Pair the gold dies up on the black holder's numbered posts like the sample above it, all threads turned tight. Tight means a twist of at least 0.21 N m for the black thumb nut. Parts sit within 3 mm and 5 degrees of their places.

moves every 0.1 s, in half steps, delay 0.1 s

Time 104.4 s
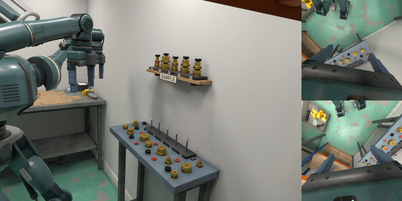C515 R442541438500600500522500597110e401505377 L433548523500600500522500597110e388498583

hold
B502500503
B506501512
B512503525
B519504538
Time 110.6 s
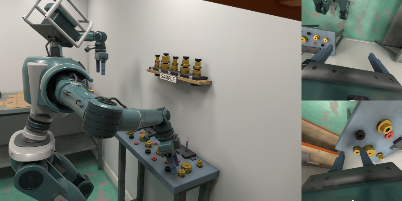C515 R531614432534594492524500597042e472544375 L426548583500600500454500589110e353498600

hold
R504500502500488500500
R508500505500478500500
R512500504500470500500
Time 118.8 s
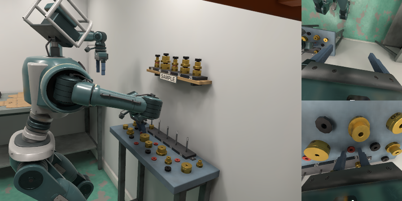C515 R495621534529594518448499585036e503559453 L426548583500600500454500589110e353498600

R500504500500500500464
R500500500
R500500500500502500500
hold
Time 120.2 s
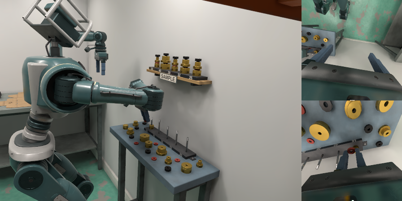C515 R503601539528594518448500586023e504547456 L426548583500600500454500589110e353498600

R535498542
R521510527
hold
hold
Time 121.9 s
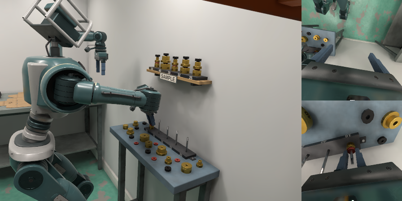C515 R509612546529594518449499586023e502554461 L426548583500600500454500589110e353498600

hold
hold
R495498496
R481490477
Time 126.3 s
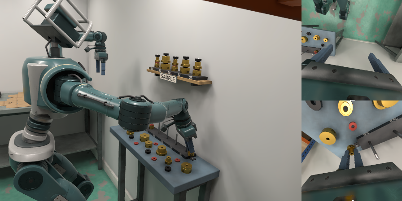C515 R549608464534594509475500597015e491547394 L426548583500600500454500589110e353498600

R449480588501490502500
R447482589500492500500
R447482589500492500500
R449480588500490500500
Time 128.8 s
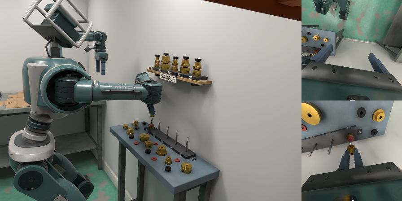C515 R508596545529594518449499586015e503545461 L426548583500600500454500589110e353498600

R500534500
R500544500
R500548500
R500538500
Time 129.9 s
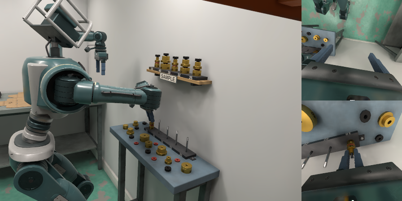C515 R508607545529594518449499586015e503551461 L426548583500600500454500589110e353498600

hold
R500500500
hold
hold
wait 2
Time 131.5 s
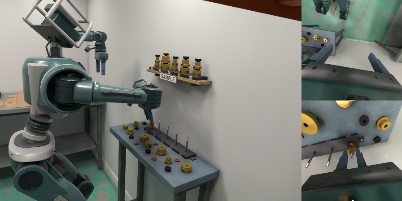C515 R504604544529594518449499586029e503550460 L426548583500600500454500589110e353498600

R473524563
R491540576
R498546581502500499500
R499542575
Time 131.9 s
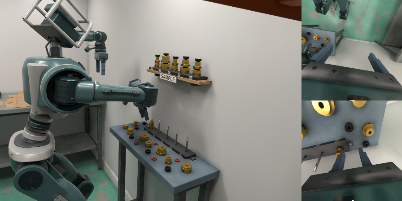C515 R498609558529594518449499586042e496552476 L426548583500600500454500589110e353498600

R498536562
R501526547
R501514525
hold
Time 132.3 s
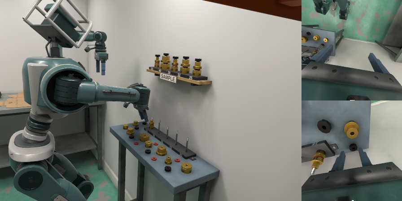C515 R497615569529594518449499586042e490555484 L426548583500600500454500589110e353498600

R500500500
hold
R500504500
R501514502
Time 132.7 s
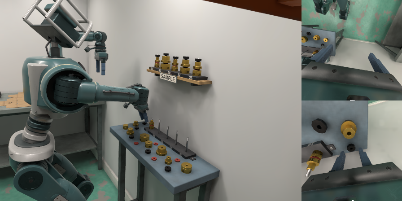C515 R497616570529594518449499586042e490556485 L426548583500600500454500589110e353498600

R501524502500498500500
R500524500
R500516500
R500508500
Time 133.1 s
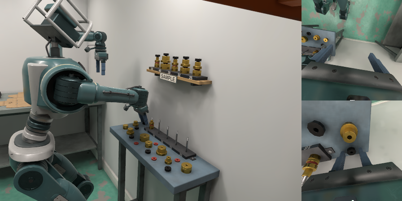C515 R497621570529594519448499585042e489558485 L426548583500600500454500589110e353498600

R498504501500500500460
R500500500500502500460
R500500500500502500462
hold
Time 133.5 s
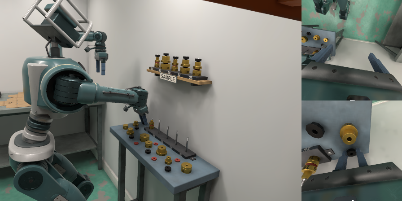C515 R497621570529594518449499586026e489558485 L426548583500600500454500589110e353498600

hold
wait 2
R502472496
R504444491
R508424474
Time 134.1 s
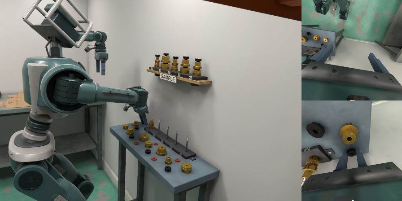C515 R498617570529594519449499586026e490555484 L426548583500600500454500589110e353498600

R511422460
R516422450
R518430445e531472448
R526454435
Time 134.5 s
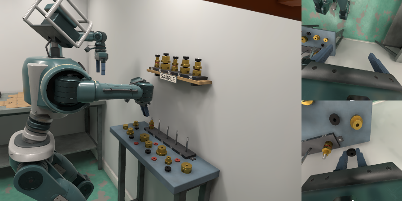C515 R500601561529594519449499586026e497547474 L426548583500600500454500589110e353498600

R533482428
R534504437
R527512453
R515512474
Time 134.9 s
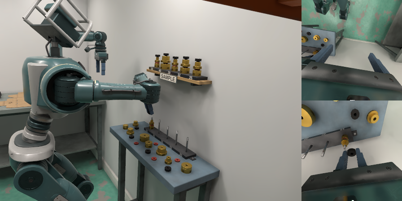C515 R507598548529594519449499586026e503547461 L426548583500600500454500589110e353498600

hold
hold
hold
R500508500
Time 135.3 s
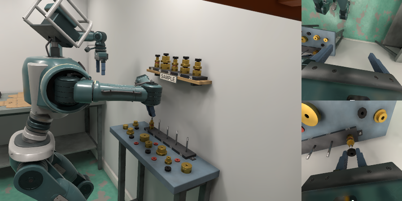C515 R508599546529594518449499586026e503547461 L426548583500600500454500589110e353498600

R502516499
R503522501
R501522502
R498514501
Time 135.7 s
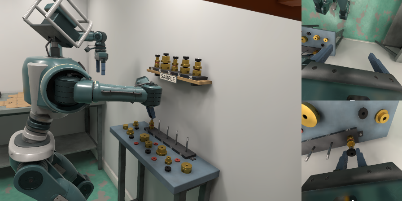C515 R508602546529594518449499586026e503548460 L426548583500600500454500589110e353498600

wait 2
R500502500
R500504500
R500506500
R500510500
hold
R500500500
hold
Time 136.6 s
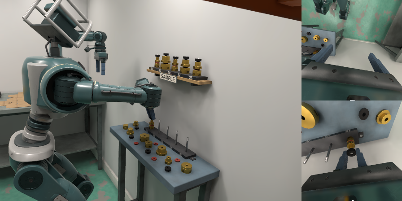C515 R508603546529594518449499586026e503549461 L425548583500600500454500589110e353498600

hold
hold
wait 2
R500500500500500500510
R500500500500500500504
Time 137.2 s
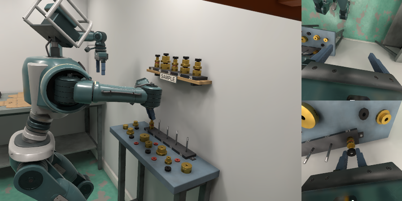C515 R508603546529594518449499586026e503549460 L426548583500600500454500589110e353498600

hold
hold
R504502502
R520504506
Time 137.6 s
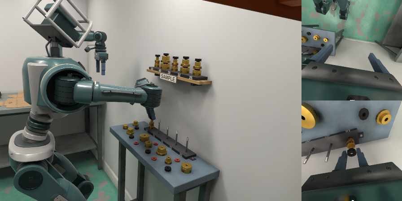C515 R508603546529594518449499586030e503549460 L426548583500600500454500589110e353498600

R531504512
R518504517
R495502510
R458500488498500501500
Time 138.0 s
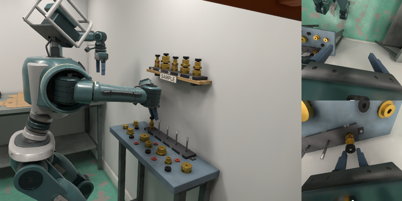C515 R511604548529594518449499586030e502550463 L426548583500600500454500589110e353498600

R440500467
R453498470501500502500
R492500484
R540500511
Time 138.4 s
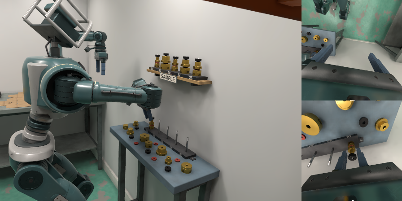C515 R504604543529594518449499586030e503549460 L425548583500600500454500589110e353498600

R559500532
R543500532
R505500516
R459500490
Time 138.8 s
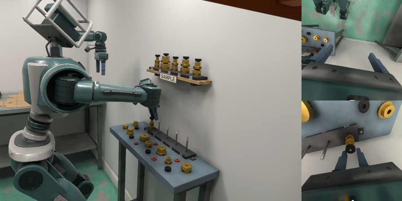C515 R512604548528594518449499586030e502549462 L426548583500600500454500589110e353498600

R438500468
R453500470
R492498484
R541500510
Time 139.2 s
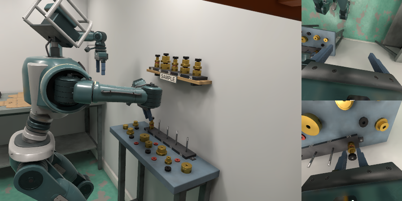C515 R504604543529594518449499586030e503549459 L426548583500600500454500589110e353498600

R559500532
R543500532
R506500517
R459500490
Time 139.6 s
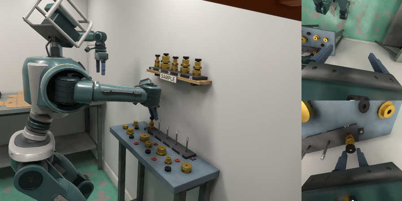C515 R512604548528594518449499586030e502549462 L426548583500600500454500589110e353498600

R438500468
R452500468
R492500484
R540500511
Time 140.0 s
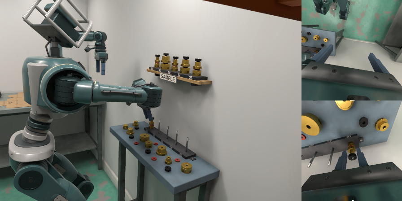C515 R504604543529594518449499586030e503549459 L425548583500600500454500589110e353498600

R560500533
R544498534
R505500516
R459500490
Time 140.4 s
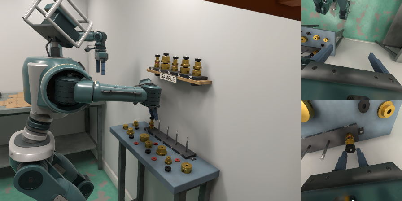C515 R511604548528594518449499586030e502549463 L426548583500600500454500589110e353498600

R440500467
R452500468
R492500484
R540500511
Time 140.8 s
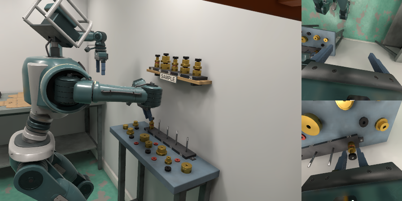C515 R504604543529594518449499586030e503549459 L426548583500600500454500589110e353498600

R560500533
R543500532
R503500517
R459498490
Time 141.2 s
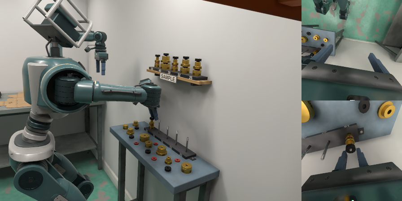C515 R512604548528594518449499586030e502549462 L426548583500600500454500589110e353498600

R441498468e506510475
R453498470e507510472
R492500484e504504483
R539500509
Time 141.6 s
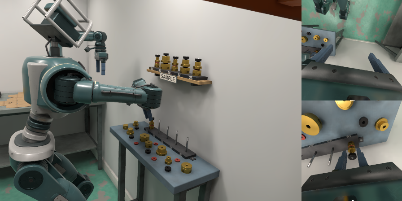C515 R504604543529594518449499586030e503550459 L426548583500600500454500589110e353498600

R559500532
R544500534
R506500517
R459500490
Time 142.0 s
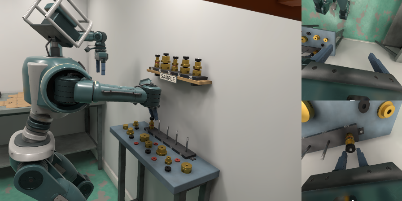C515 R512604548528594518449499586030e502549462 L426548583500600500454500589110e353498600

R439500469
R449500478
hold
R494500499
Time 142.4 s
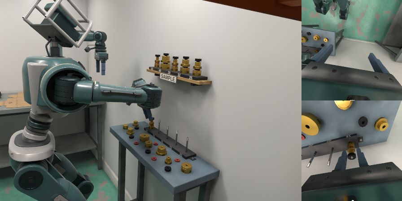C515 R503604544529594518449499586030e503549460 L426548583500600500454500589110e353498600

hold
R499500498
R502500492
R514500492
R542500512
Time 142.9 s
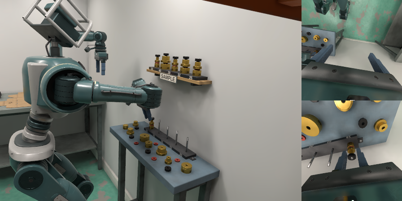C515 R503604543529594518449499586030e503549459 L426548583500600500454500589110e353498600

R557500528500498500500
R528500518499490498500
R489500497502482499500
R479500492502482499500
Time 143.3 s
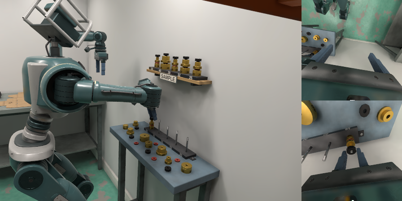C515 R510604547528594519446499584030e503549461 L426548584500600500454500589110e353498600

R491500496500486500500
R498500501499490498500
hold
R500500500500500500500
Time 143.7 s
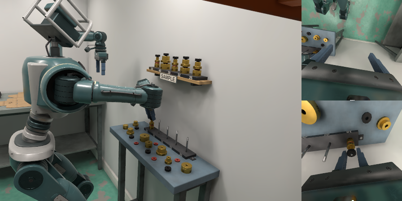C515 R508604546526594522437499578030e503549458 L426548583500600500454500589110e353498600

R500500500500502500470
hold
hold
hold
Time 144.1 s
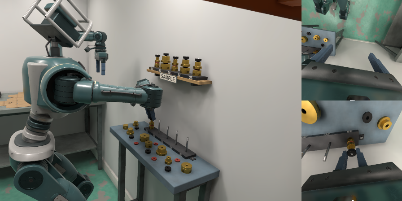C515 R508604545527594522438499578027e503549458 L426548583500600500454500589110e353498600

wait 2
R498500501501512502500
R498500501501524502500
R498500501501530502500
R498500501500530500500
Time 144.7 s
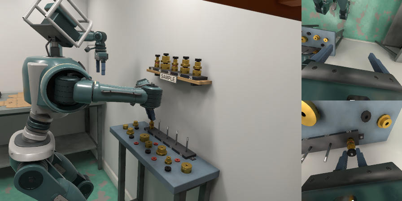C515 R508604545528594520444499583027e503549460 L426548583500600500454500589110e353498600

R498500501500524500500
R498500501501516502500
R500500500500496500500
hold
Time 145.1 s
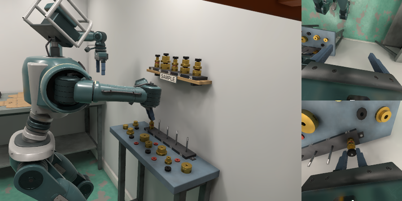C515 R508604545531594515458500591027e502549462 L426548583500600500454500589110e353498600

hold
hold
hold
R500500500500498500510
R500500500500498500509
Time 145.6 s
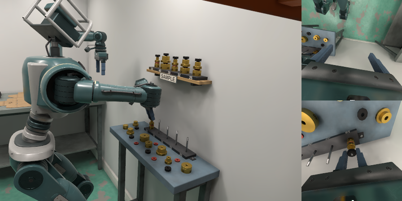C515 R508604545531594516455500589027e502549462 L426548583500600500454500589110e353498600

hold
hold
R493494497
R476480484
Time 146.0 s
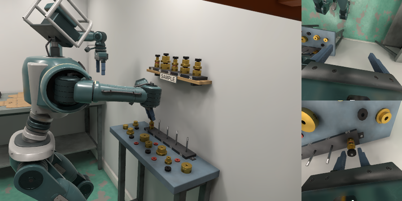C515 R507604545530594516454500589036e503549461 L426548583500600500454500589110e353498600

R463472466500500500530
R458480444500498500500
R465498428500496500500
R481524420500496500500
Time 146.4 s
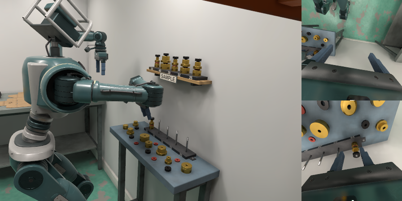C515 R499600534530594517453499588057e505547453 L426548583500600500454500589110e353498600

R495542419500494500500
R500550420499494503500
R501548429499496503500
R502540442500496500500
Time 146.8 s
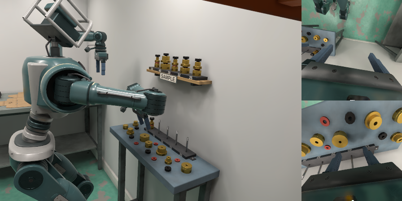C515 R499609518529594518449499586066e505551436 L426548583500600500454500589110e353498600

R501528460
R499512479
hold
hold
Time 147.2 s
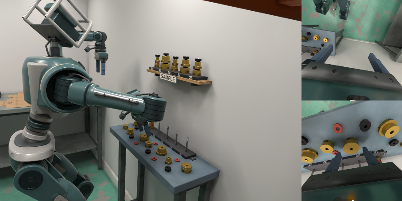C515 R499613513529594519448499586066e505553430 L426548583500600500454500589110e353498600

R501500502
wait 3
R503500501
hold
R500500500
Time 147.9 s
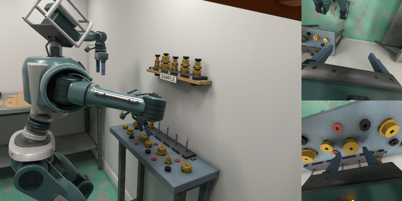C515 R500613513529594519448499586066e505553430 L426548583500600500454500589110e353498600

hold
R500502500
R500512500
R497524499498498501500
R496528500
R497526499500500500460
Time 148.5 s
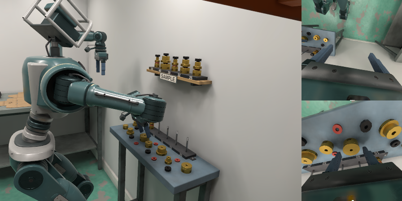C515 R499615513529594518448499585066e505554431 L426548583500600500454500589110e353498600

R499518498500502500460
R502508499500502500460
R501502502500502500460
R500502500500500500490
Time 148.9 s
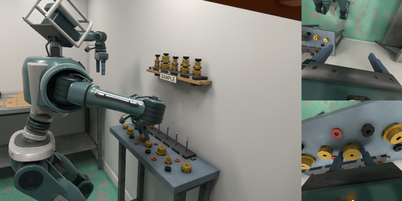C515 R499619513529594518448499586052e504556431 L426548583500600500454500589110e353498600

R500502500500500500490
R500502500500500500490
hold
hold
R503474501
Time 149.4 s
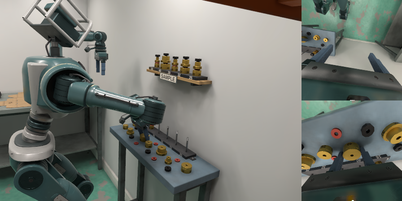C515 R499619513529594518449499586051e504556431 L426548583500600500454500589110e353498600

R507444503
R516422511
R528418518
R543422528
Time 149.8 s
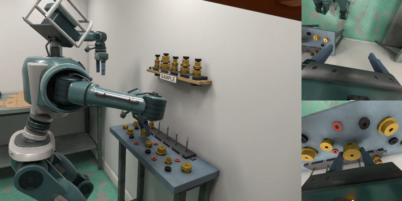C515 R501609514529594518449499586051e505551431 L426548583500600500454500589110e353498600

R553430533
R558442542
R559458546
R548484548
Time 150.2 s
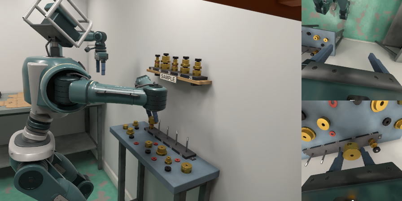C515 R511595521529594518449499586051e506544436 L426548583500600500454500589110e353498600

R533504543
R516510526
hold
hold
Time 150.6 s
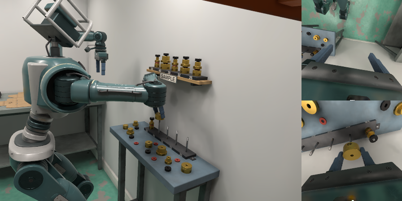C515 R518594529529594518449500586051e506543443 L426548583500600500454500589110e353498600

hold
hold
R500500500
R500506500
R500518500
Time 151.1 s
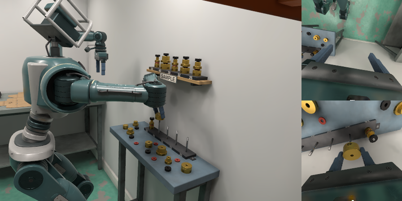C515 R518594529529594518449499586051e506543443 L426548583500600500454500589110e353498600

R500530500
R500540500
R500550500
R500566500
